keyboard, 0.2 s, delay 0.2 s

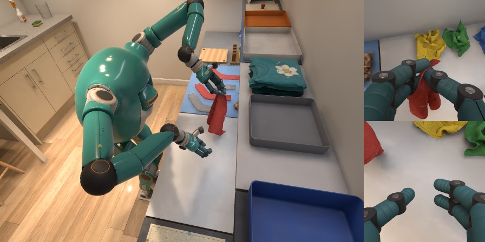R 52 746 556, 60 76 24, 38 -1 -92, 24, tips 0 -21 145, 12 20 146, -12 20 147. L 140 582 742, 65 67 -36, -47 -1 -88, 0, tips 0 4 145, 12 -1 147, -12 -2 146. Base. Camera 877, -5 71 70, 100 7 0

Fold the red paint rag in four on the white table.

L> a8 r21 s7
